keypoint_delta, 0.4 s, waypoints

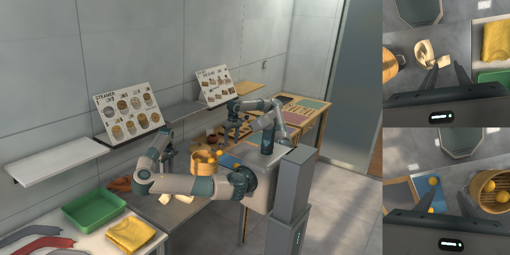R 278 897 1787, 0 100 0, -87 0 -50, 70. L -125 928 1430, 0 100 0, -63 0 -77, 50. Base. Camera 1126, 1 40 92, 100 -1 0

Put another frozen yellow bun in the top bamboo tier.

R561629552513499465490501539 L500500500 B500500500
